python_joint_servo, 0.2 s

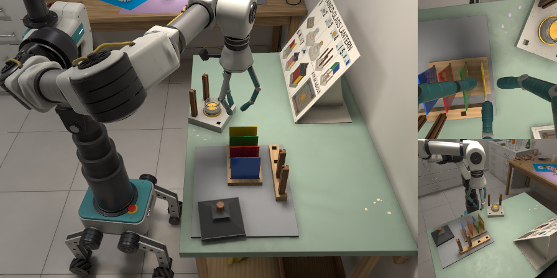R joints 122 34 -103 112 113 -84 14, 529 -77 1035, -1 1 -100, 49 87 0, 30, tips 0 -22 199, 19 11 199, -18 11 199. Torso joints 310. Base. Camera 580 -836 1705, -12 68 -72, 99 12 -4
arm.servo_j([2.130, 0.595, -1.802, 1.958, 1.979, -1.471, 0.239])
arm.gripper.move(0.030)
arm.move_thumb(0.000, -0.022, 0.199)
arm.move_index(0.019, 0.011, 0.199)
arm.move_middle(-0.018, 0.011, 0.199)
torso.move(0.310)
base.move(0.000, 0.000, 0.000)

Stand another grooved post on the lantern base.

arm.servo_j([2.112, 0.619, -1.827, 1.823, 1.945, -1.508, 0.149])
arm.gripper.move(0.031)
arm.move_middle(-0.019, 0.011, 0.199)
